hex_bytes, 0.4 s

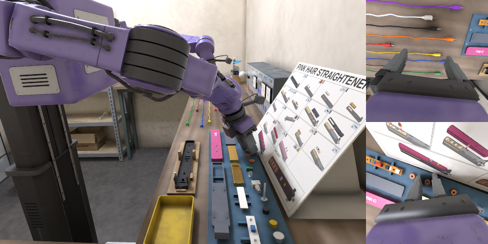R 188 327 684, 39 91 17, 41 0 -91, 28. L 124 227 1040, 16 99 -3, -24 0 -97, 94. Base. Camera 348, -2 32 95, 100 7 0

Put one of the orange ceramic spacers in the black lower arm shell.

8057FB7FF800800800FE9800800800800800800000800800800
